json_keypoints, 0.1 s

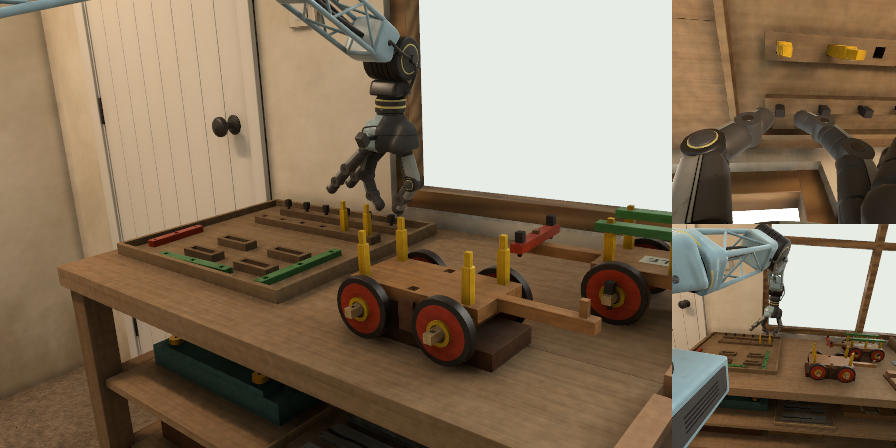R 960 -3 894, -1 8 -100, -15 98 8, 22, tips 0 -24 176, 30 125 157, 0 21 178, -30 125 157. Camera 123 -890 1181, 60 76 -26, 77 -63 -6
{"arm": {"points": [961.7, -12.3, 1013.9, 963.2, -23.3, 892.6, 956.8, 17.6, 895.9], "thumb": [0.0, -23.8, 175.8], "index": [30.3, 124.7, 156.8], "middle": [0.0, 21.1, 178.1], "ring": [-30.3, 125.0, 156.7]}}

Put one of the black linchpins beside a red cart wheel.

{"arm": {"points": [962.1, -13.1, 1007.7, 963.8, -24.3, 886.4, 957.4, 17.0, 889.7], "thumb": [0.0, -23.3, 175.8], "index": [30.3, 124.6, 156.9], "middle": [0.0, 21.2, 177.7], "ring": [-30.3, 125.2, 156.9]}}
